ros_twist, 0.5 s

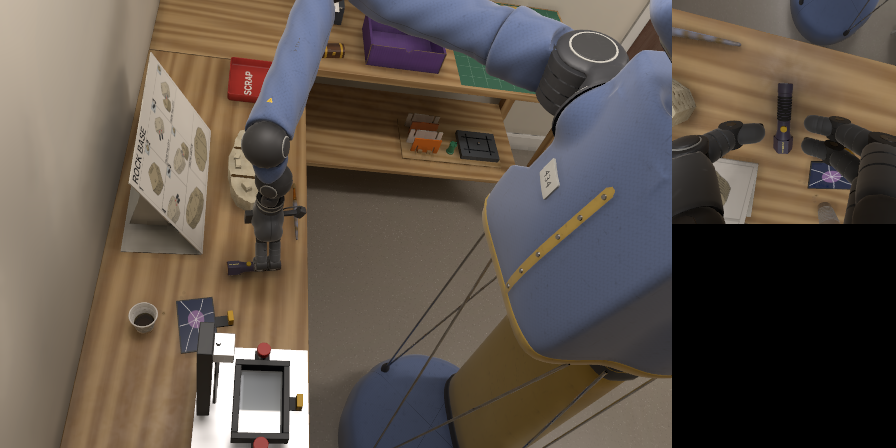R 606 -213 86, 1 0 -100, -11 99 0, 44, tips 0 -34 158, 15 32 160, -15 33 160. Base. Camera 722 578 1290, -20 -58 -79, -98 9 18

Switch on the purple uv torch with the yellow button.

twist: {linear: {x: 0.035, y: 0.066, z: -0.081}, angular: {x: 0.00, y: 0.01, z: 0.03}}
gripper: {position: 0.044}
thumb: {thumb_x: 0.000, thumb_y: 0.000, thumb_z: 0.000}
index: {index_x: 0.000, index_y: 0.000, index_z: 0.000}
middle: {middle_x: 0.000, middle_y: 0.000, middle_z: 0.000}
cmd_vel: {linear: {x: 0.000, y: 0.000}, angular: {z: 0.000}}
